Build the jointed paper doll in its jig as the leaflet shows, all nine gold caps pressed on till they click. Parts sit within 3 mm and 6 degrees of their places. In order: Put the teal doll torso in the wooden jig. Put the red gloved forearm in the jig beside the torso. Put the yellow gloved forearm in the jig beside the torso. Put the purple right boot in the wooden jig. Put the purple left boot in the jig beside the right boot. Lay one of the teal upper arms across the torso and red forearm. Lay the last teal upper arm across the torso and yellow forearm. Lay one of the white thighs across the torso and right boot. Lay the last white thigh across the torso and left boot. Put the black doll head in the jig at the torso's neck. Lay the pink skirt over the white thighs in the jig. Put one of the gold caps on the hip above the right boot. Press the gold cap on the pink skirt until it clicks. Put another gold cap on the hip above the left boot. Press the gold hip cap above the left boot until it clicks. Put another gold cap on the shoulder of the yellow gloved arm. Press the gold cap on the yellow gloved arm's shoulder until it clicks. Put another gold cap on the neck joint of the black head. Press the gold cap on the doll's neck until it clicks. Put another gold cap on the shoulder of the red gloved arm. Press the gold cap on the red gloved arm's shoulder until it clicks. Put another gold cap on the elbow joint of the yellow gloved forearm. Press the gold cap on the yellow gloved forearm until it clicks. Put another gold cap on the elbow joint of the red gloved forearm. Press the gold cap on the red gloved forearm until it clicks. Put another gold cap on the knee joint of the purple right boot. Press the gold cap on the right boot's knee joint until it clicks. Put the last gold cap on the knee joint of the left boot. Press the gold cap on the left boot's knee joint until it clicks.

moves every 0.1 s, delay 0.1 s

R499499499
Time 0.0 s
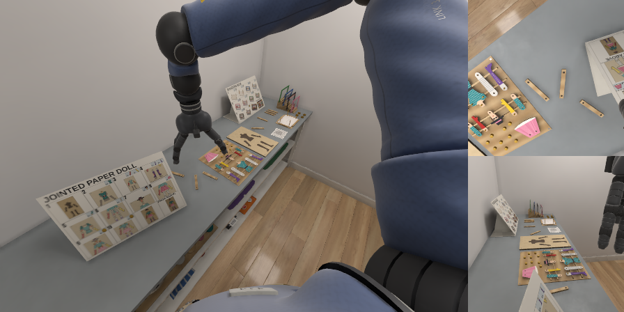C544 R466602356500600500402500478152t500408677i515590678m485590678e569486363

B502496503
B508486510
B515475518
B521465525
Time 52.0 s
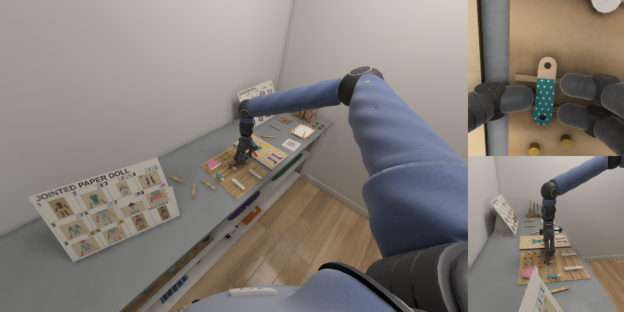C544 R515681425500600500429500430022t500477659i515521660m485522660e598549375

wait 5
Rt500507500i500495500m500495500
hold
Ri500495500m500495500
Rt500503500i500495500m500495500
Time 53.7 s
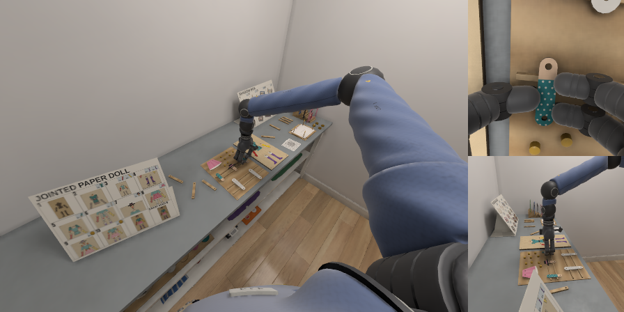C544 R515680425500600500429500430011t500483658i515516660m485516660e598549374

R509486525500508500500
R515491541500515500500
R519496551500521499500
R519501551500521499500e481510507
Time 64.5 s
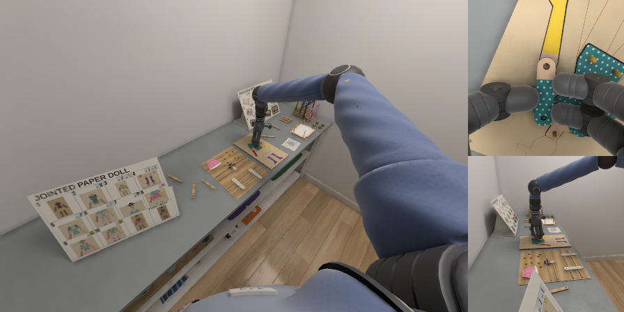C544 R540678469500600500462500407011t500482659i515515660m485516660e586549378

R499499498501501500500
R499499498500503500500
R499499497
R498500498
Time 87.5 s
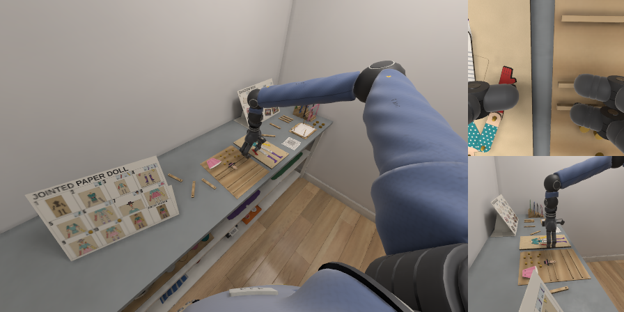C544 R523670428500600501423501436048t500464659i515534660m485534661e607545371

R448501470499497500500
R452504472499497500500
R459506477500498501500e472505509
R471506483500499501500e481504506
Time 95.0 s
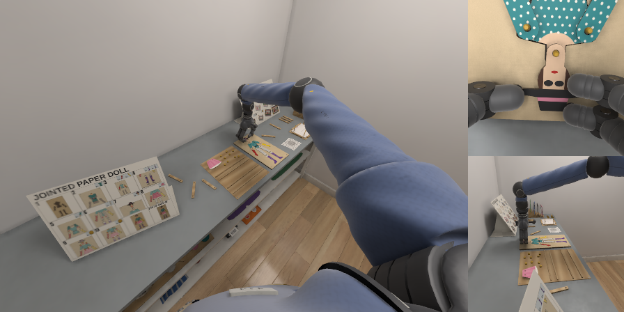C544 R521679479500600500425500434036t500469659i515528660m485527660e561559382

Rt500496500i500504500m500504500
hold
Rt500497500m500503500
Ri500502500
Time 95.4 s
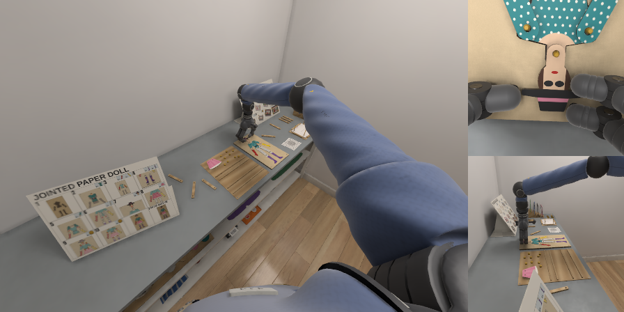C544 R521679479500600500425500434043t500465659i515531660m485531660e561559382

Rm500502500
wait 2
R499492498t500500502i500501502m500501502e492498502
R498485497500501500500t500498507i500504506m500504506
R494479493501504500500t500494512i500505509m500505509
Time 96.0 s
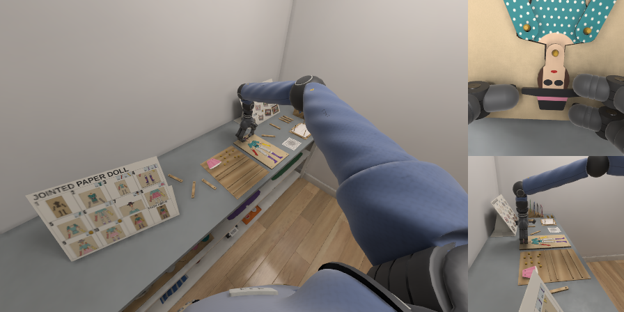C544 R521677479500600500425500434047t500464660i515533661m485533661e561557382

R489479486500509500500t500492510i500506509m500506509
R479482475500517500500t500493506i500506507m500506507
R469485466500524500500t500494504i500505505m500505505
R466488461500528500500t500499501e506495499
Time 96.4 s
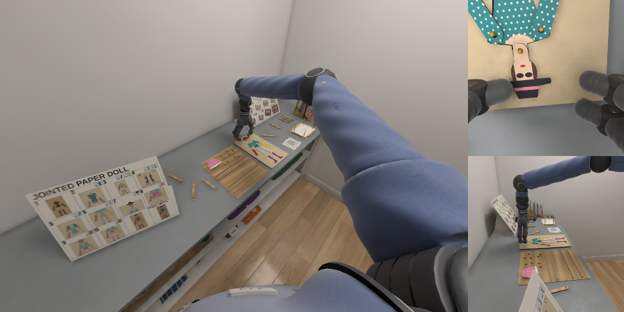C544 R514669472500600501414500450064t500455672i515541672m485541671e567552382

R464491460499528500500e500492499
R464493460499528500500t500503498e496492500
R465497460499528500500e496497500
R465494462500528501500t500500499e491493501
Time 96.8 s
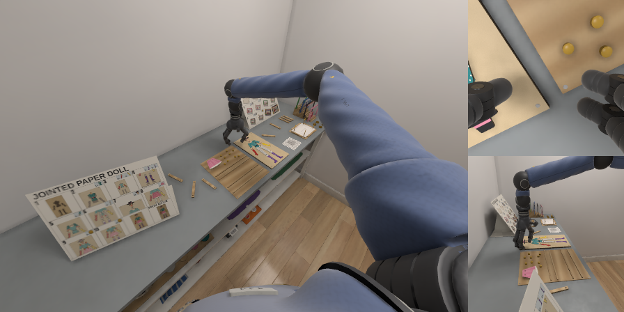C544 R497666453501600501400501495065t500456672i515544674m485543673e571546381

R465498460499528501500t500499500e489494501
R464499460499528501500e489498501
R464500460499528500500e486498501
R464500461500528500500e483502502
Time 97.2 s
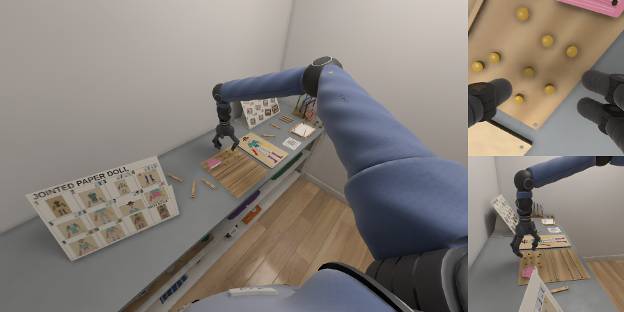C544 R483666438500600500405500532066t500455672i515544674m485543673e569544381

R465502461500527500500e485507502
R468504463499526501500e482504502
R472504469499522501500e482499501
R480504478500514500500
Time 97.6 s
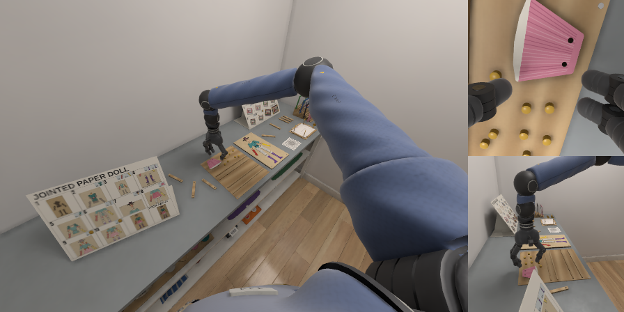C544 R469669423500600500425500567066t500455672i515543674m485543673e562545382

R488506485500506500500
R495502494
hold
hold
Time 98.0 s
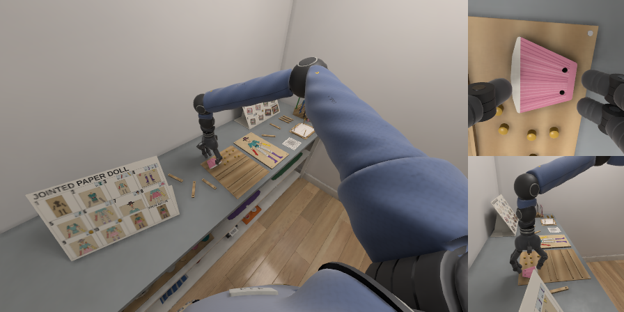C544 R465670418500600500432500573066t500455672i515543674m485543673e558545382

R499499498
Rt500502503i500497502m500497502
hold
R500498499500501500500
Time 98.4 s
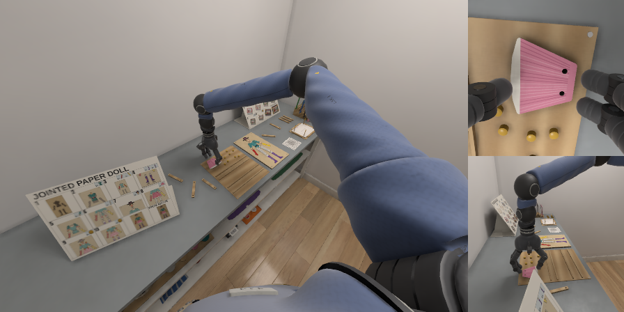C544 R465670418500600500432500573063t500456674i515542675m485542675e558545382

Rt500502502i500497501m500497501
R499499499500500500500t500503502i500497501m500497501
R499499499i500497501m500497501
Ri500497501m500498501
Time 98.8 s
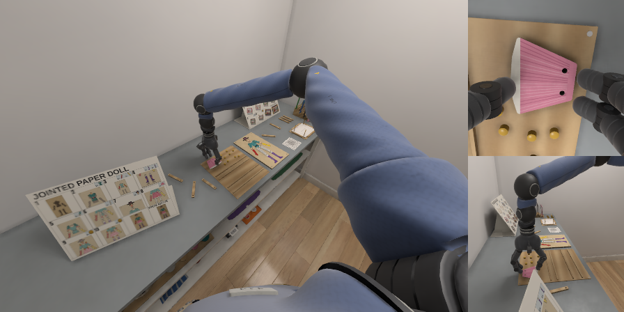C544 R465670418500600500432500573057t500459676i515539676m485538676e558545382

Ri500499501m500499501
Ri500500501m500500501
Ri500501501m500501501
Rm500501501
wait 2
R499503498
R500507498500501500500
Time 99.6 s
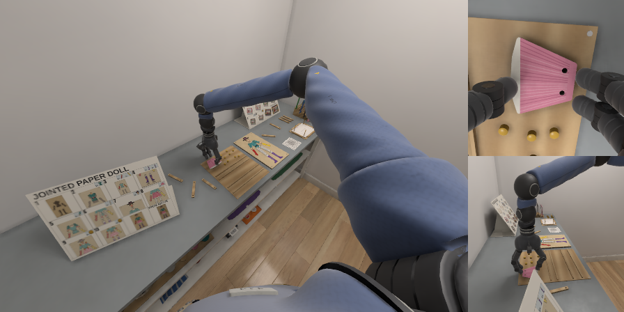C544 R465670418500600500432500573056t500460676i515539678m485539678e558545382

R500506498e498505501
R500503499e498502501
R499501499
hold
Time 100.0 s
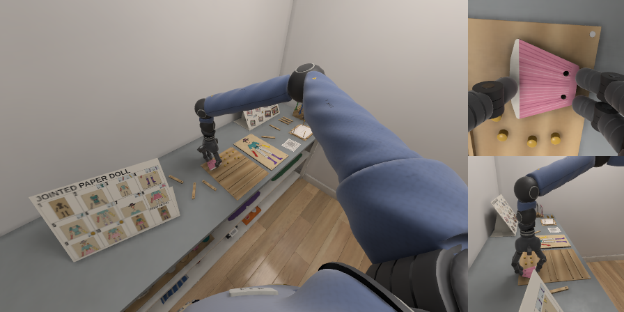C544 R465677418500600500433500574056t500460676i515539678m485539678e558550383

hold
hold
hold
Rt500506501i500496501m500496501
hold
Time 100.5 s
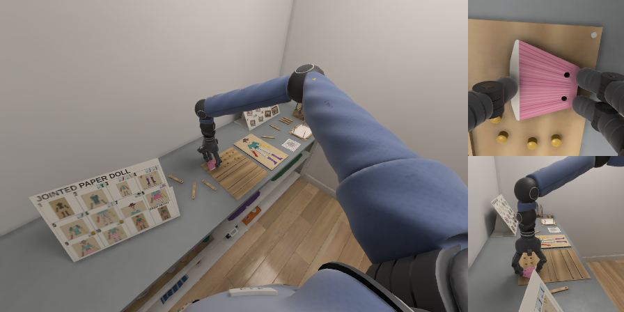C544 R465676418500600500433500574055t500461677i515538678m485538678e558550383

Rt500506500i500495500m500495500
Rt500508500i500495500m500494500
Rt500509499i500495500
Rt500510498i500495500
Rt500512497m500495499
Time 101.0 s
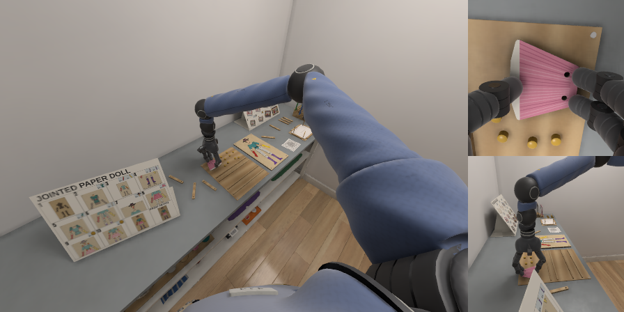C544 R465676418500600500433500574048t500465678i515535679m485535679e558549383

hold
Rt500512497
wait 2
R499498499
R499495499
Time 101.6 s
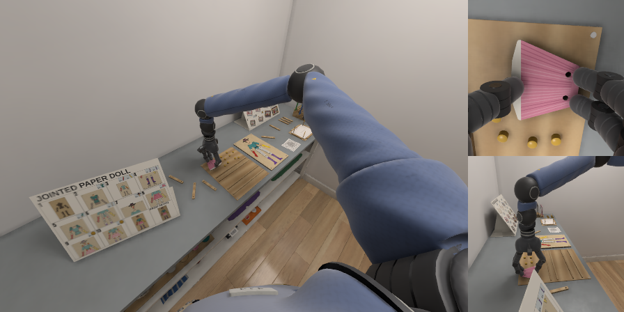C544 R465676418500600500433500574048t500466678i515536680m485536679e558549383

R499490499
R502487500
R512488504
R525490509
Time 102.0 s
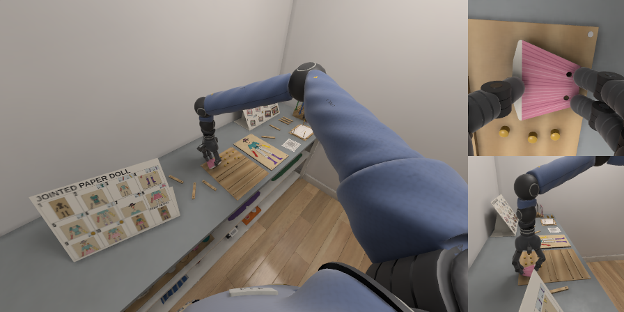C544 R465673418500600500433500574048t500467677i515537680m485537679e559548382

R540492515e530494497
R551494520e538493495
R555495522e540496494
R556496522e539499493
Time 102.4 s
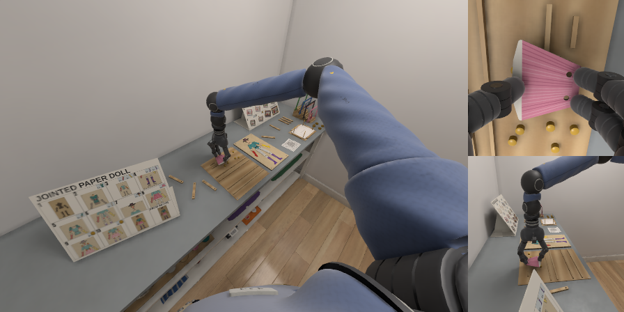C544 R481670424500600500433500574048t500467677i515537680m485537679e572544381

R555497521e534498493
R555499521
R555499522
R556500521e528503492
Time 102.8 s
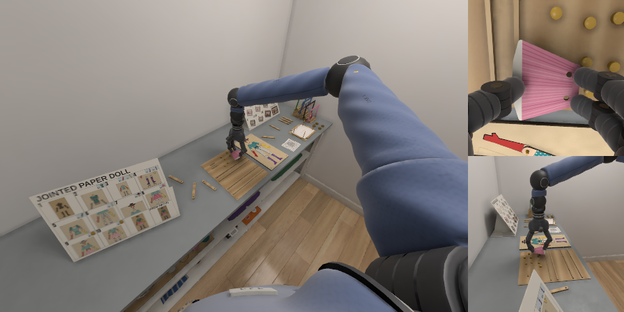C544 R509670435500600500433500574048t500467677i515537680m485537679e592543376

R555500522e525501492
R554500521e523501492
R551502519e520505493
R544502517e514505495
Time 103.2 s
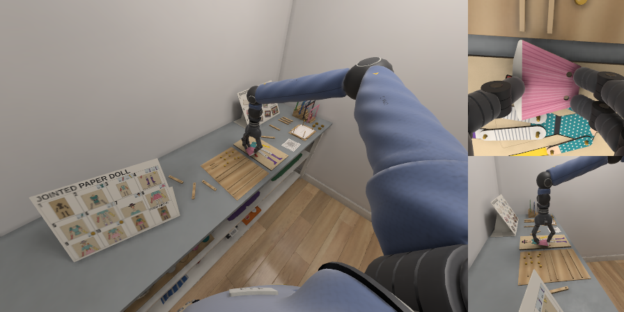C544 R530671443500600499433500574048t500467677i515537680m485537679e601543373

R532505512500501499500e508504497
R519504507e504507499
R507502502e499506501
hold
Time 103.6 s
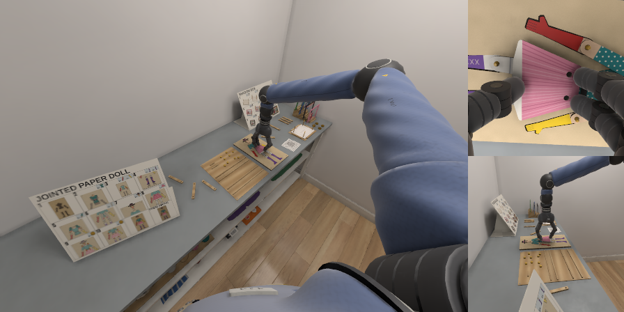C544 R544673449500600499433500574048t500467677i515537680m485537679e606544371

hold
hold
R500498499
hold
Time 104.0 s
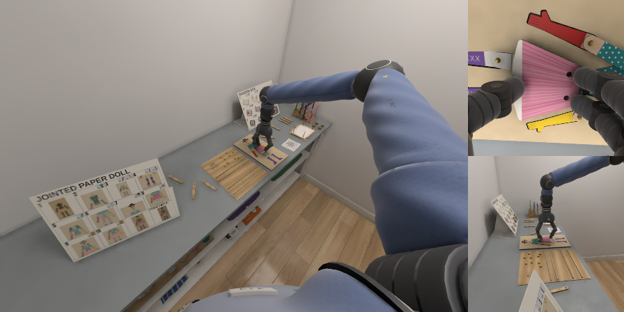C544 R545673449500600499433500574048t500467677i515537680m485537679e606544371

hold
R499497500
hold
hold
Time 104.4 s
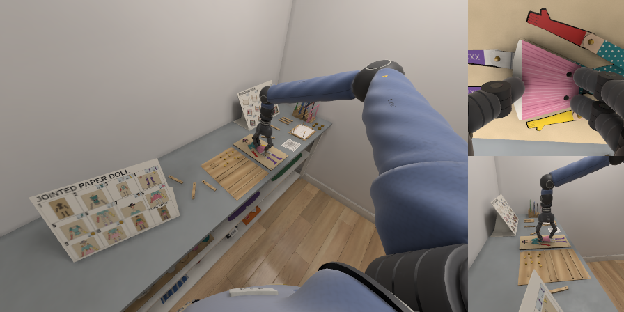C544 R545673450500600499433500574048t500467677i515537680m485537679e606544371

hold
R500499498
R500499496
R500500496
R500500497
R499501498
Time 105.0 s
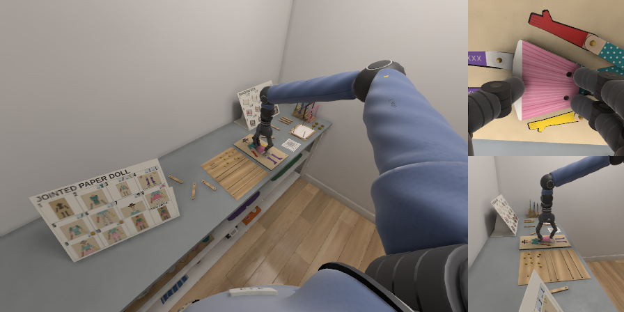C544 R545673449500600500433500574048t500467677i515537680m485537679e607544371

R499501499
R499502499
R499502499
R499501499
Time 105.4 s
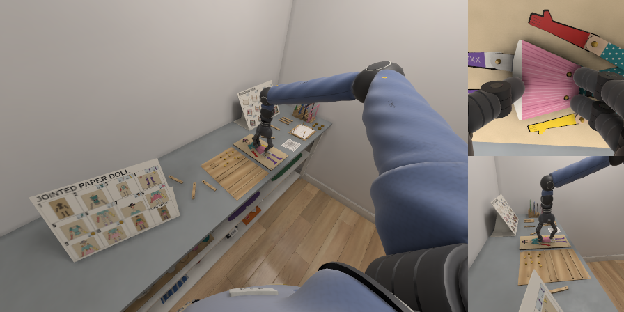C544 R545675449500600499433501574048t500467677i515537680m485537679e607545371

R499500498
R500500498
hold
hold
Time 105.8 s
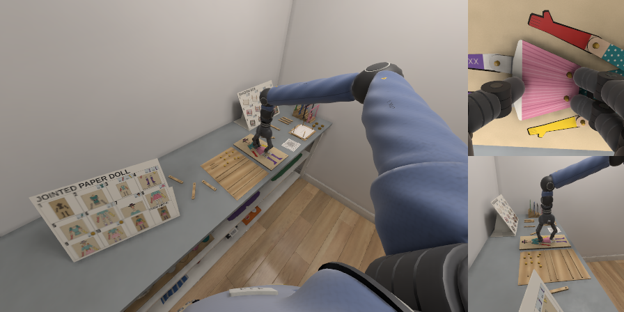C544 R545676449500600499433500574048t500467677i515537680m485537679e607546371

hold
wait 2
Rt500503499i500497499m500497499
Rt500499500i500499500m500499500
Rt500498500i500502500m500502500
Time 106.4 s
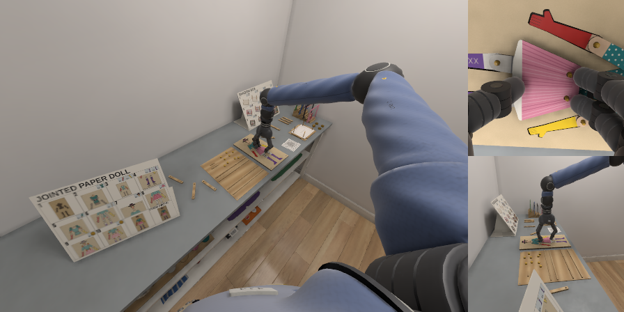C544 R546676449500600499433500574048t500467677i515537680m485537679e607546371

Rt500497500i500503500m500503500
Rt500496501i500505501m500505501
hold
Rt500492500i500507500m500507500
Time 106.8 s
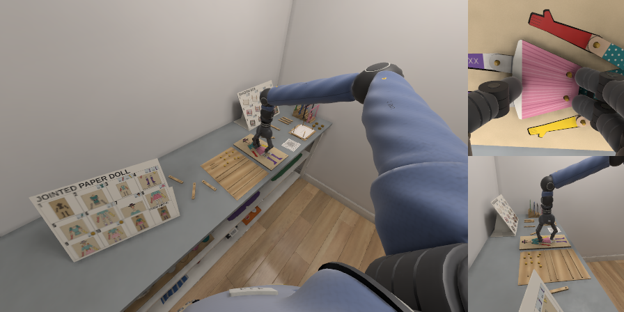C544 R546676449500600499433500574055t500463678i515540680m485540680e607546371

Rt500489500i500507499m500507499
Rt500489499i500508498m500507498
Rt500491499m500506499
Ri500504499m500504499
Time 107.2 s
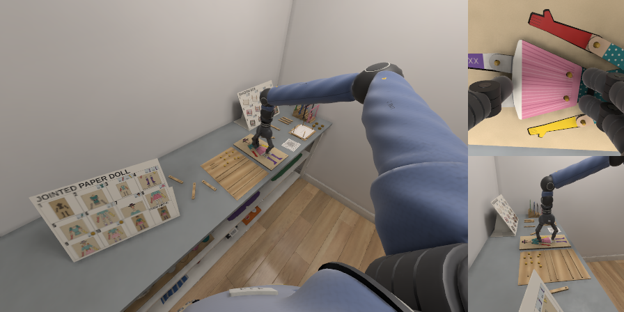C544 R546676449500600499433500574074t500452678i515548679m485548679e607546371

Rt500496499
Rm500502500
Ri500501500m500501500
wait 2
R499492499t500509495i500492494m500492495
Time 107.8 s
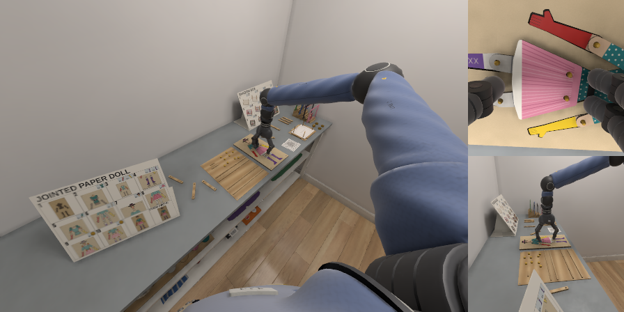C544 R546676449500600499433500574082t500447677i515551679m485551678e607546371

R498486499t500512490i500488489m500488489
R491486498501499500500t500512488i500488486m500488486
R483490496501497499500t500512487i500488487m500488487
R473493494502494498500t500509491i500489492m500489492e481494507
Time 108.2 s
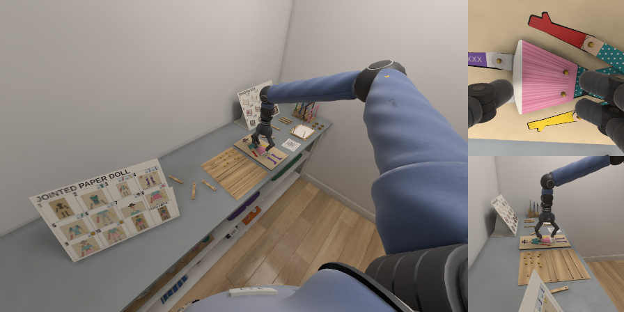C544 R544672449500600500433500574058t500459668i515539668m485539668e607544371

R465495493503492497500t500506495i500490496m500489496
R463496493503491497500i500490499m500491499
R463498492503491497500t500502500m500493500
R463500492504491497500t500504500i500495500m500495500
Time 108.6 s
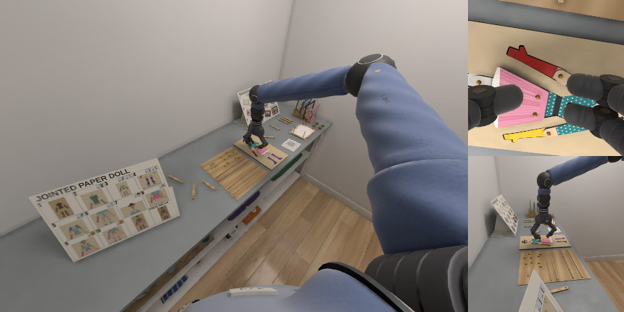C544 R529670446504600504424500565034t500468658i515525660m485525660e596541375

R463502492504491497500t500506500i500495500m500495500e474501508
R463504492504491498500t500506500m500496500e473502508
R464506493504491498500t500505500e471503508
R469510493503492498500t500504500
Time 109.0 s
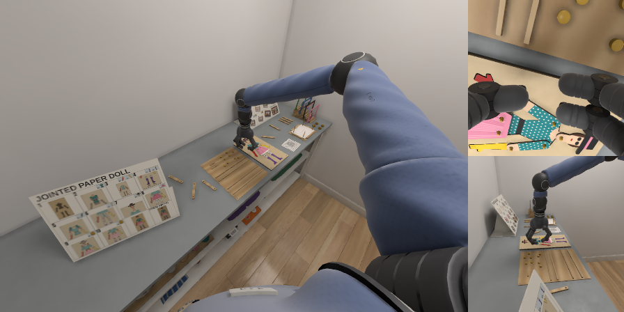C544 R515672444507599510417500555024t500474659i515520660m485520660e588540377

R475513494503493498500t500504500
R485513495502495499500t500500499i500499500m500499500
R493509497t500502499i500498499m500497499
R498504499t500501500i500499500m500499500
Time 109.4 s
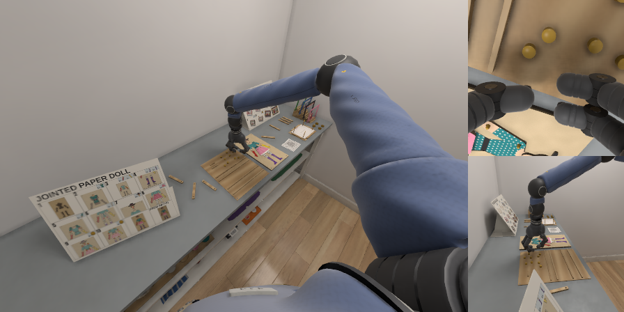C544 R505677442509599514411501547018t500478658i515518660m485519660e579543379

R499500499t500503499i500498499m500498499
R499498499501500500500t500502500i500501500m500501500
hold
Rt500500501
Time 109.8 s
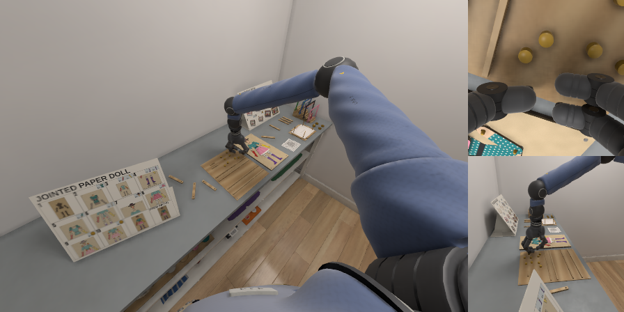C544 R504679442508598515411500546015t500480658i515517659m485517660e579544380

R499498499
R493497504500503500500
R487496510500506500500
R483498513500506500500
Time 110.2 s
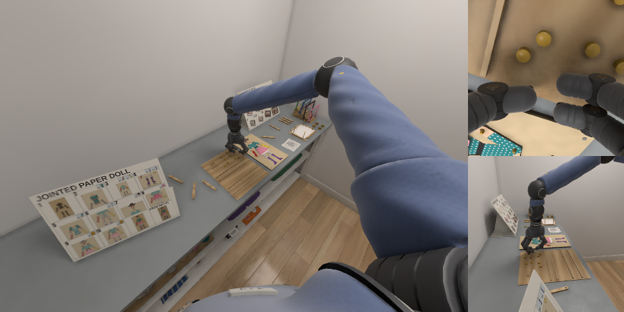C544 R502678444508599515413500549016t500480658i515518660m485518660e575545380

R485501513500504500500
R490501508e485504502
R497499502501501500500
hold
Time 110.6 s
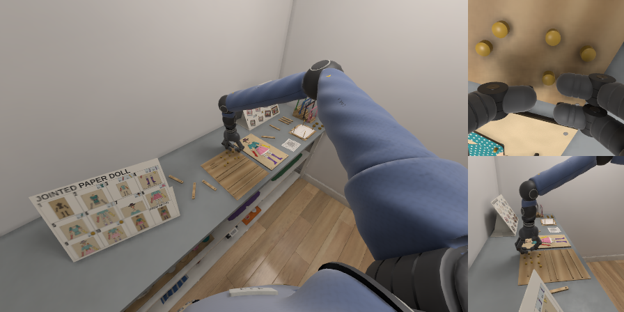C544 R498679449509599514415500553016t500480658i515518660m485518660e570546381

hold
R499501499
R499505499
R500507499
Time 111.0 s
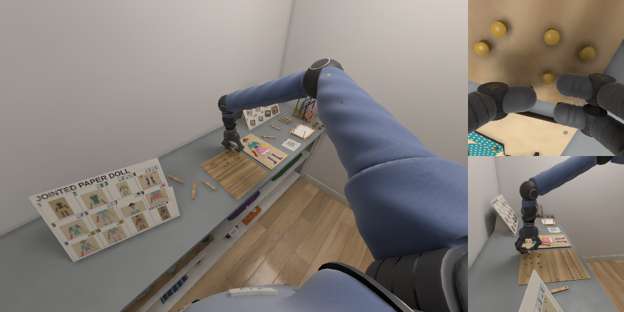C544 R498679449509599515416500554016t500480658i515518660m485518660e569546382

R500506499
R500503499
hold
hold
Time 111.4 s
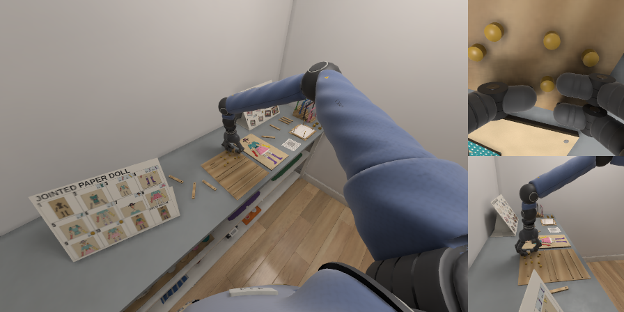C544 R498682449509598515416500554016t500480658i515518660m485518660e569547381

hold
Rt500505500i500495500m500495500
hold
Rt500505500m500495500
Rt500504500i500495500m500495500
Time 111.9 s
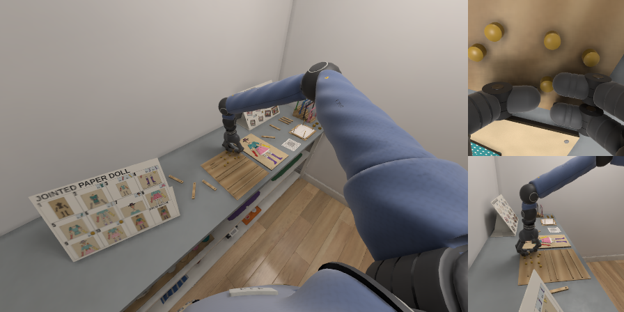C544 R498682449509598515416500554008t500484658i515514660m485514660e569547381

Rt500503500m500495500
Rt500499500i500500501m500495500
R499499499t500500499i500499499m500500499
Rt500502498i500498498m500500499
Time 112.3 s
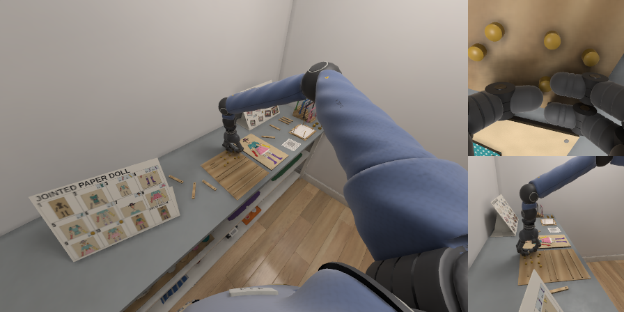C544 R498682449509598515416500554003t500485659i515513660m485509659e569548382

R499497499i500498499
R499493499
R504488499
R512483501i500497499
R524481505
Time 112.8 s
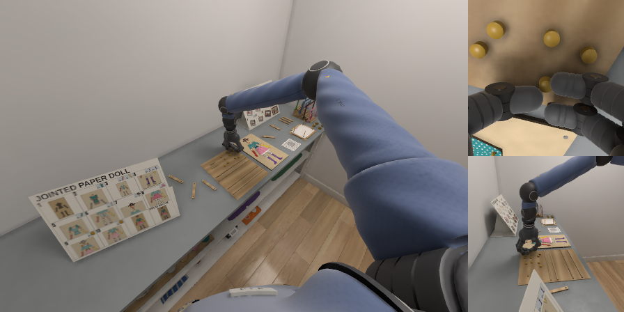C544 R498680449509598515416500554003t500486658i515513660m485509659e570546381

R539482509e526489495
R548488510m500499500
R551492510t500503499
R551496510e532500492
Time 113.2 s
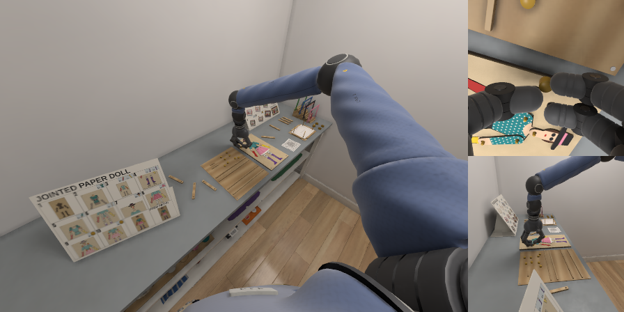C544 R514674452509598515416500554003t500486658i515513660m485509659e582542379

R551498511e529501492
R549501510500500499500e525505493
R545504509e521507494
R534506507e514507496
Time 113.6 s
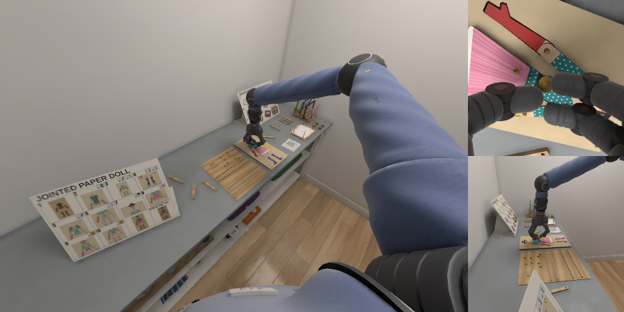C544 R536674457509599515416500553002t500486659i515513661m485508659e596541375

R521508504e507507498
R510506501
hold
hold
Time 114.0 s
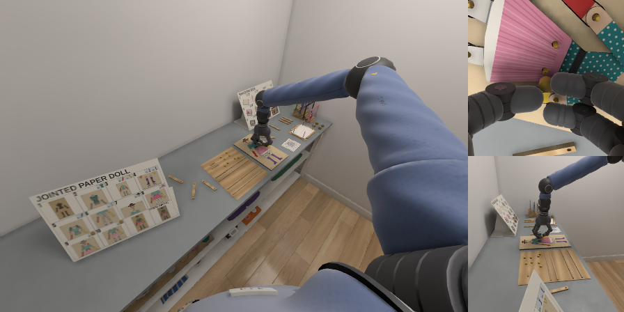C544 R546677459509599514415500553002t500486659i515513661m485508659e600542373

hold
hold
R499499498
R498499496
R496498494
